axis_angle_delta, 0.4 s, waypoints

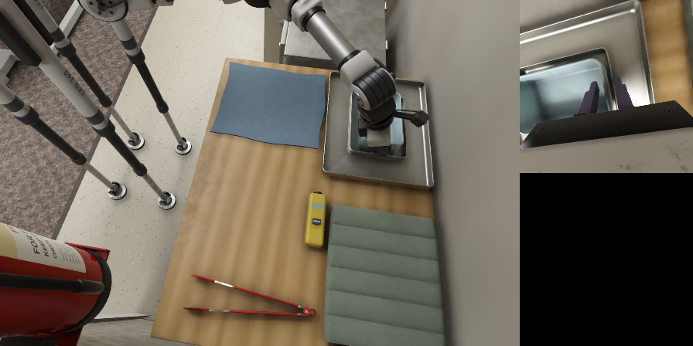R 951 -187 51, 42 1 -91, 1 -100 -1, 28. Camera 699 -609 717, -6 41 -91, 99 16 0

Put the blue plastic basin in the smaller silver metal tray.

position: -1.2 0.1 4.2
